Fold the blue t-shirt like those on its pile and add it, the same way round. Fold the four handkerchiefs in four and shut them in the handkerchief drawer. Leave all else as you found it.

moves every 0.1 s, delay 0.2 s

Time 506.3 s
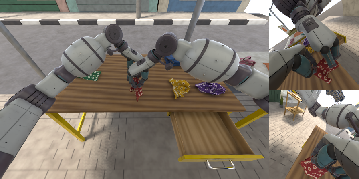C548 R508602355501600504400501502000t522551651i529571654m506569653e631570306 L506603376499600496400499502000t523446651i531429654m506434652e400587314 E500548

B491458499
B491458499
B491459500
B492459499
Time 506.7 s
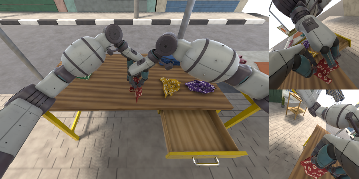C548 R508602355501600504400501502000t522551651i529571654m506569653e631570306 L506603376499600496400499502000t523446651i531429654m506434652e400587314 E500548

B492459499
B492460499
B491461500
B492461500
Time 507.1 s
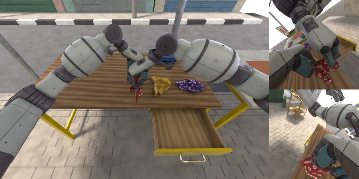C548 R508602355501600504400501502000t522551651i529571654m506569653e631570306 L506603376499600496400499502000t523446651i531429654m506434652e401587314 E500548

B492462500
B492463499
B492464499
B493464499
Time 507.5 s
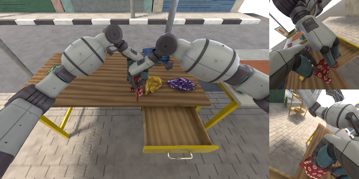C548 R508601355501600504400501502000t522551651i529571654m506569653e631570307 L506603377499600496400499502000t523446651i531429654m506434652e400587314 E500548

B493465500
B493466500
B493468500
B493469499
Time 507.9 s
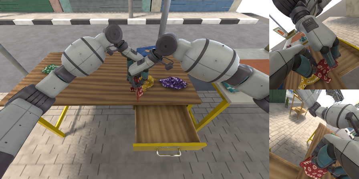C548 R508602355501600504400501502000t522551651i529571654m506569653e631570306 L506603376499600496400499502000t523446651i531429654m506434652e400587314 E500548

B493470499
B494471499
B494472500
B495473500
